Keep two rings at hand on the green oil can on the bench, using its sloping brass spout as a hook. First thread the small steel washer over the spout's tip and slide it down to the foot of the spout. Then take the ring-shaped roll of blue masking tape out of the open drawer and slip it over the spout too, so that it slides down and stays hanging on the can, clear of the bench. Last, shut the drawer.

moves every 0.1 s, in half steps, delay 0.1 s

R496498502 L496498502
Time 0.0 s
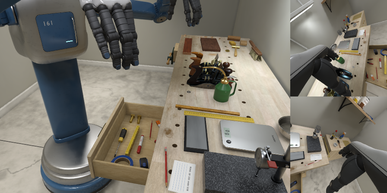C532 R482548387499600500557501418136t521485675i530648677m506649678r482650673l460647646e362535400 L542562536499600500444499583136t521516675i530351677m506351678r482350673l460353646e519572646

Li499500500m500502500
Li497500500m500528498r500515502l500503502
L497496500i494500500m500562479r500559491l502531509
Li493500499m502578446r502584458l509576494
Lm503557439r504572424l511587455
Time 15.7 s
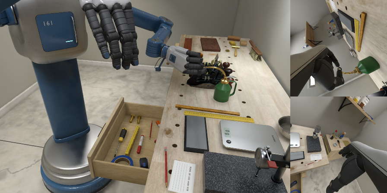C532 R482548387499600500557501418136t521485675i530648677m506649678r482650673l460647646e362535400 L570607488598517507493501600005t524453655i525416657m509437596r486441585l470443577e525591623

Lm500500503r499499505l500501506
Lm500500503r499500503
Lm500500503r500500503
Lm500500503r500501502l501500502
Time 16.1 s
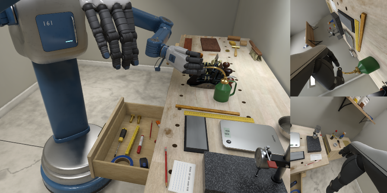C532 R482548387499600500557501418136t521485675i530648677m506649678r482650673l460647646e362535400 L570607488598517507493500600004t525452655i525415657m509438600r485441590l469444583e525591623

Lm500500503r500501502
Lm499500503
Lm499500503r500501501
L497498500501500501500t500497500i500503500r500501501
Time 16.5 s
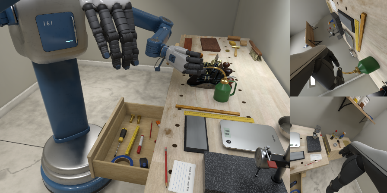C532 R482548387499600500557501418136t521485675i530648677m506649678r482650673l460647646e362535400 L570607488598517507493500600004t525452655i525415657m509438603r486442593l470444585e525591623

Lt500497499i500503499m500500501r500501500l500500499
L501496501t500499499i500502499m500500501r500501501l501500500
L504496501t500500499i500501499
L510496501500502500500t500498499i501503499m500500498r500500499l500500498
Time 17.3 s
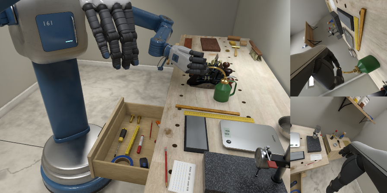C532 R482548387499600500557501418136t521485675i530648677m506649678r482650673l460647646e362535400 L574607488598518506494500600000t525449654i526418656m509438604r486443593l470445584e526589624

L527494503499500513500m500500495r500500496l501499496
L528494502499500516500t500499500m500500496r500500496l501499497
L528496502498500520500t500500501m500500496r500499496l500499497
L528496505498500520500i500499501m500499498
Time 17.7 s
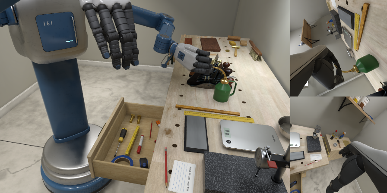C532 R482548387499600500557501418136t521485675i530648677m506649678r482650673l460647646e362535400 L580608488596527506494499600000t525446653i526421655m509438597r486443587l470443579e527586625

L527498503498500523500m500500501r500499500l500500501
L524500503498500523500t500501500m500500503r500499502
L524500503498502526500m500500505r500500504l501501504
L523502505498502526500m500500505r500500504
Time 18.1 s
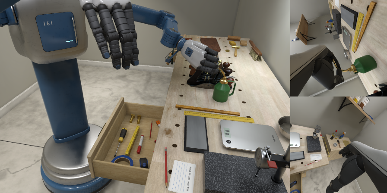C532 R482548387499600500557501418136t521485675i530648677m506649678r482650673l460647646e362535400 L586609489591542506493499600000t525447654i526420656m509438598r486442587l470443579e528581625

L523502502497500527500l500501503
L520504502497500527500m500500502r500500502
L520504502498500526500m500500502
L519506503498500523500l501500501
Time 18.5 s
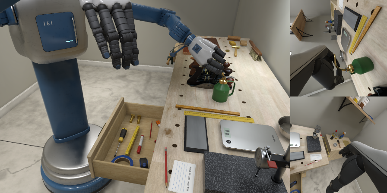C532 R482548387499600500557501418136t521485675i530648677m506649678r482650673l460647646e362535400 L590611489581558506494499600000t525448654i526419656m509438602r486442591l469444582e530577625

L516506504498500520500r500500501
L511504502496500516500
L511498502498500509500
R496498502 L509492502
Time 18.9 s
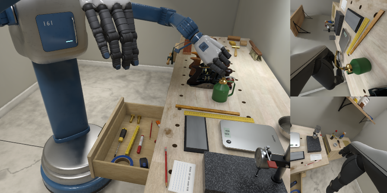C532 R482548387499600500557501418136t521485675i530648677m506649678r482650673l460647646e362535400 L593613489573568505493500600000t525448654i526419656m509438604r486442592l470444583e530575625

L509478502
L501464501t499501501i499498501m500500502r500500502l500500502
L492450500
L489460500i500499500
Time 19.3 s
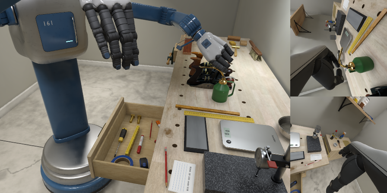C532 R482548387499600500557501418136t521485675i530648677m506649678r482650673l460647646e362535400 L595609489573568505494500600000t524448654i526418657m509439604r486442593l470444584e531574625

hold
hold
L497498500
hold
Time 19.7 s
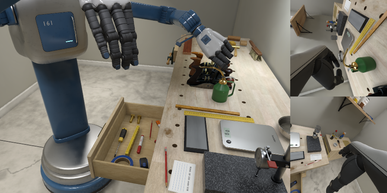C532 R482548387499600500557501418136t521485675i530648677m506649678r482650673l460647646e362535400 L594606489573568505494500600000t524449655i526418657m509439605r486442594l470444585e531573624

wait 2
Lt500502502i499497504m499500502
Lt500513513i498482516m499498518
Lt500535522i501458523m497477552
Lt496553519i507443515m498444566
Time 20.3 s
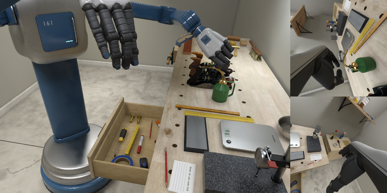C532 R482548387499600500557501418136t521485675i530648677m506649678r482650673l460647646e362535400 L594605489573568505494500600005t524452659i525413663m509439610r486442594l470444585e531573624

Lt496551508i508455504m500417551
Lt499531499i507477497m503435521
Lt501515497i503492498
Lm501489499
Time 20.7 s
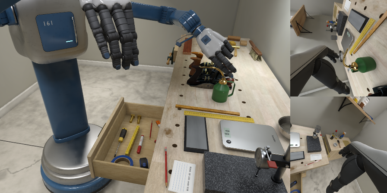C532 R482548387499600500557501418136t521485675i530648677m506649678r482650673l460647646e362535400 L594606489573568505494500600130t521510677i532354678m508362679r486442594l470444585e531573624

Li501499500
Li501500500
Lt500501500
Li500499500
L492492500t500492501i500505501m500502500
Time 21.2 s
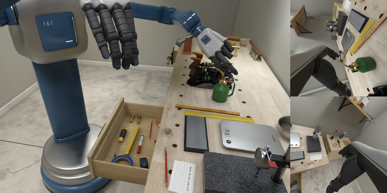C532 R482548387499600500557501418136t521485675i530648677m506649678r482650673l460647646e362535400 L594606489573568505494500600136t522515675i534352677m509351678r486442594l470444585e531573624

L480476498t500488501i500509501m500506500
L466452496t500489501i500511501m500509500
L446428491t499491500i500507499m500511500
L429416489500500503500t500491500i500506499m500511500
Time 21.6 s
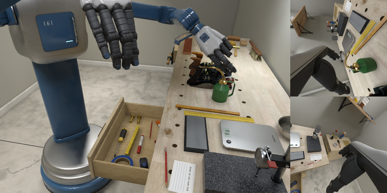C532 R482548387499600500557501418136t521485675i530648677m506649678r482650673l460647646e362535400 L591602489573568505494500600124t522505676i534362679m509357678r486442594l470444585e531572624

L413422482500498506500t500490500i500508499m500511500
L403442478499498510500t500489500i500509500m500511500
L396476475498496514500t500489500i500510500m500511500
L391502473498496517500t500488500i500511500m500511500
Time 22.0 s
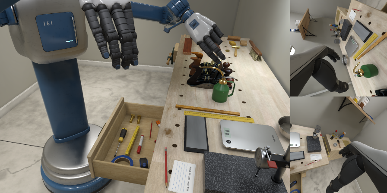C532 R481548387499600500557501418136t521485675i530648677m506649678r482650673l460647646e362535400 L575587485571571504493500600101t521493677i534372678m509371678r486442594l470444585e533574618

L390522472498494520500t500489500i500511500m500511500
L391528470498494523500t500490500i500511500m500511500
L393530469498494523500t500491500i500511500m500511500
L393534469498496523500t500491500i500511500m500511500
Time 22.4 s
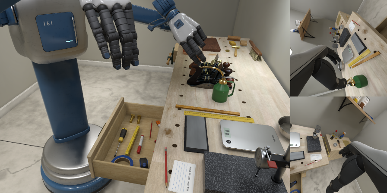C532 R482548387499600500557501418136t521485675i530648677m506649678r482650673l460647646e362535400 L554591480561579505490502599073t521480677i534385678m509385678r486442594l470444585e534582607

L393540469497496521500t500491500i500511500m500511500
L398544469497496521500t500491500i500511500m500511500
L405554467498496520500t500492500i500505500m500505500
L412562465498496520500t500498500i500505500m500505500
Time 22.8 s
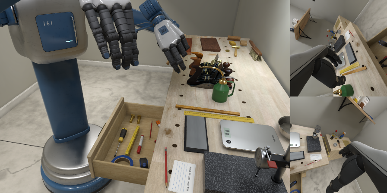C532 R481548387499600500557501418136t521485675i530648677m506649678r482650673l460647646e362535400 L532599474549587505487502599049t521469677i534399678m508398678r486442594l470444585e533592595

L415570465498496520500t500497500
L418570465497496519500t500499500r500500499l500500499
L418570465497496519500t500501500r500501500l500501500
L418570465498498517500t500499500i500499500
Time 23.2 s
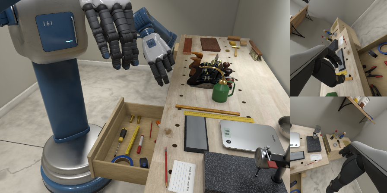C532 R482548387499600500557501418136t521485675i530648677m506649678r482650673l460647646e362535400 L515613466536593504483502599040t521465677i534404678m508403678r486442594l470444585e528604585

L418572465498498517500i500499500
L421572465498496517500t500498500i500500499
L424578465495496517500i500501500
L428580466495498517500
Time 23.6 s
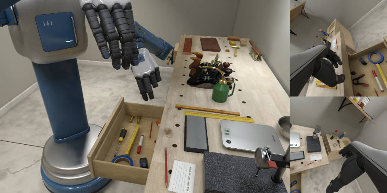C532 R482548387499600500557501418136t521485675i530648677m506649678r482650673l460647646e362535400 L498628459525597504481501598039t521464677i534403678m508403678r486443594l470445585e521616577

L432584467496498516500
L435584467498498514500
L435588467495498514500e454548491
L438588467495498514500e455546496
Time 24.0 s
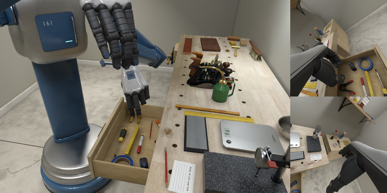C532 R482548387499600500557501418136t521485675i530648677m506649678r482650673l460647646e362535400 L484645452513599503478500598038t521463677i534404678m508403678r486443594l470445585e512627574

L439592468496496513500e452546496
L445594471496496513500
L455602478496498510500
L470606486496500507500
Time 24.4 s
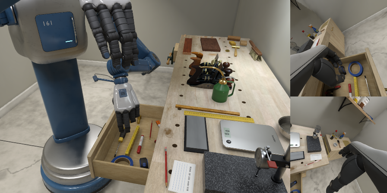C532 R482548387499600500557501418136t521485675i530648677m506649678r482650673l460647646e362535400 L472664445504600502476499597038t521463677i534404678m508403678r486443594l470445585e502636573

L483608492
L493598499
L499574501
L503544500
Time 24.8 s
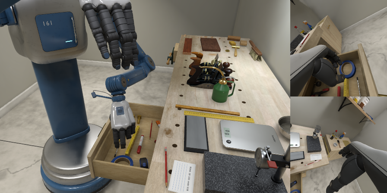C532 R481548387499600500557501418136t521485675i530648677m506649678r482650673l460647646e362535400 L466686443500600501476499597038t521463677i534404678m508403678r486443594l470445585e494643577

L501518501
hold
hold
L500498500
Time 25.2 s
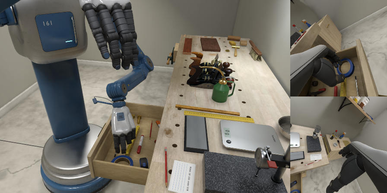C532 R481548387499600501557501418136t521485675i530648677m506649678r482650673l460647646e362535400 L467692443500600500476500597038t521463677i534404678m508403678r486443594l470445585e493644579

hold
L499508501
L497520503
L494538503
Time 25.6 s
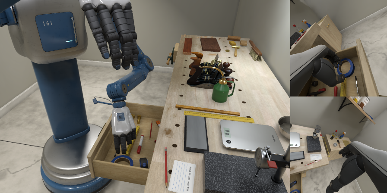C532 R481548387499600501557501418136t521485675i530648677m506649678r482650673l460647646e362535400 L467693443500600500476500597038t521463677i534404678m508403678r486443594l470445585e493644579

L494552503
L494556503e487508505
L496550504e490508505
L497542503e490506502
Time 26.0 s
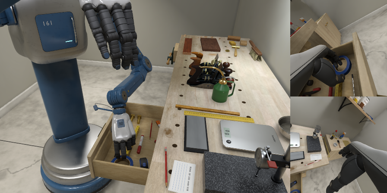C532 R481548387499600500557501418136t521485675i530648677m506649678r482650673l460647646e362535400 L466703443500600500476500597038t521463677i534404678m508403678r486443594l470445585e490646580

L497536503e489508500
L499526501e493506499
L499516501e494504497
L500506500e497502497
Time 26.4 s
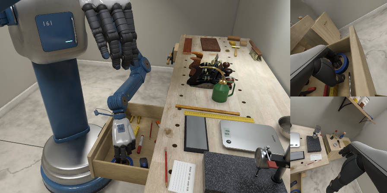C532 R481548387499600500557501418136t521485675i530648677m506649678r482650673l460647646e362535400 L466710444500600500476500597038t521463677i534404678m508403678r486443594l470445585e488647581

Le498500496
hold
L497498500
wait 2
L499500501500498500500i500501500m500501500
L500502503t500496500i500505500m500504500
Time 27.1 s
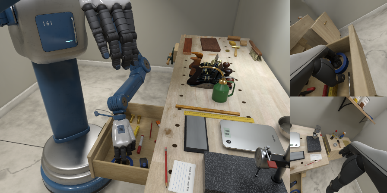C532 R481548387499600501557501418136t521485675i530648677m506649678r482650673l460647646e362535400 L466711444500600500476500597038t521463677i534404678m508403678r486443594l470445585e488647581

L499504501t500495500m501505500
L500504500t500495500i500506500m501505500
Lt500495500i500506500m500505500
L499500501t500496500i500506500m500505500
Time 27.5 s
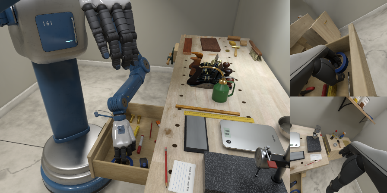C532 R481548387499600501557501418136t521485675i530648677m506649678r482650673l460647646e362535400 L466712444500600500475500597028t522459677i534410678m509409678r486443594l470445585e487648581

Lt500496500i500506500m500505500
Lt500496500i500506500m500505500
Lt500496500i500500499m500505500
Lt499500500m500505500
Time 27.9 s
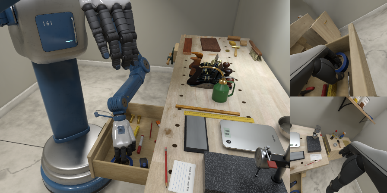C532 R481548387499600501557501418136t521485675i530648677m506649678r482650673l460647646e362535400 L466712444500600500475500597018t522455677i534416679m509415678r486443594l470445585e487648581

Lm500502500
Lt500492498i499506499m500503498r500499499l501499499
Lt501484496i499510499m499505497r500500496l501499496
Lt501487497i499507499m499504498
